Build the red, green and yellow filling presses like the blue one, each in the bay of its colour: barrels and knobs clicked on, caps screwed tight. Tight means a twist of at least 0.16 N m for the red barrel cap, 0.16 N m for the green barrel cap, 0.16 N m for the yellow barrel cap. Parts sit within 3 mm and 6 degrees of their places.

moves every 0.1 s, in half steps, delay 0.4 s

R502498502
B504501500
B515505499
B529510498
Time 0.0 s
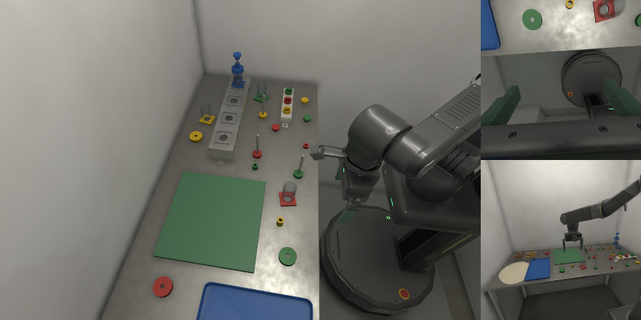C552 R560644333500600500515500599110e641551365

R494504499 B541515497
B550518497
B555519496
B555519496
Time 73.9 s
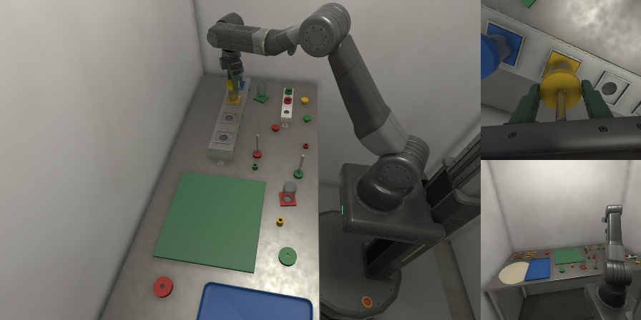C552 R492668481500600500513500401053e554582417

hold
R500498498500502500500
R500498498500496500500
R500498498500474500500
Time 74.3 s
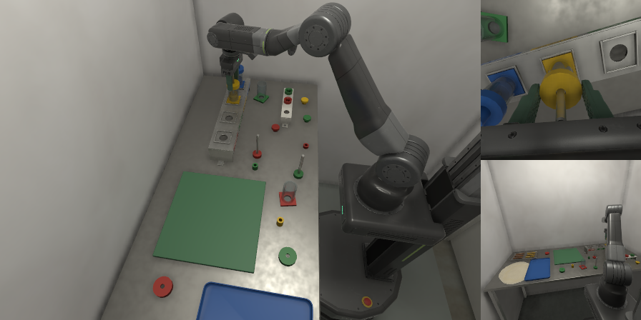C552 R492668481500600500459499409063e554582417

R502498498500448500500
R502498498500424500500
R502498498500410500500
R500498498502404500500
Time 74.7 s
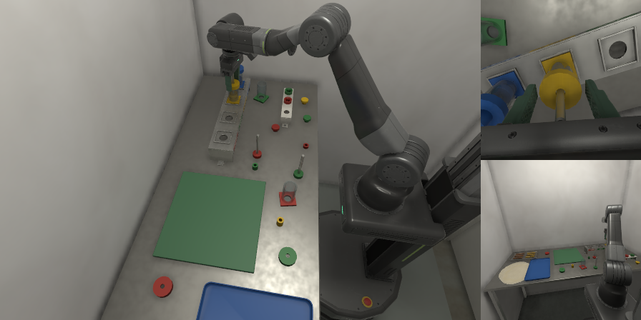C552 R492668481500600499466499406063e554582417

R501498496502402500500
R503496496500402500500
R502498498500406500500
R502498498500418500500
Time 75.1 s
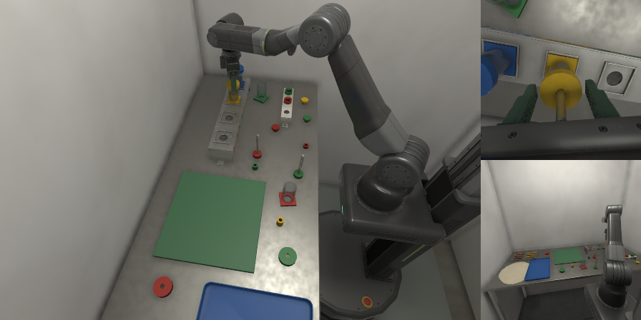C552 R492668481500600500538500407063e554582417

R500498498500434500495
R500498498500462500500
hold
R503498496500498500495
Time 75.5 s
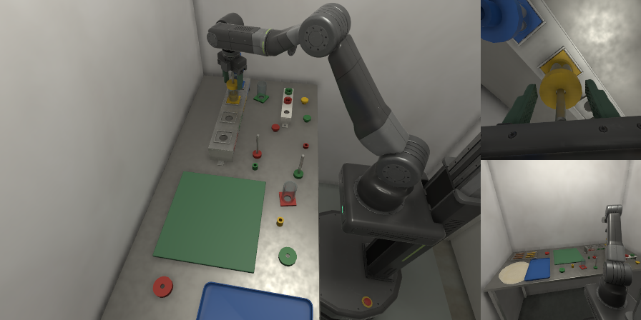C552 R492668481500600500583500444063e554582417

hold
R503498496500500500495
hold
hold
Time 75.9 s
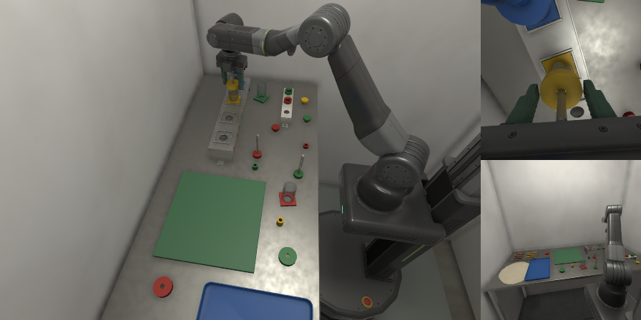C552 R492668481500600500591500459054e554582417

R503498496500504500500
R503498496500524500500
R503498496500546500500
R503498496500564500500
R503498496500578500500
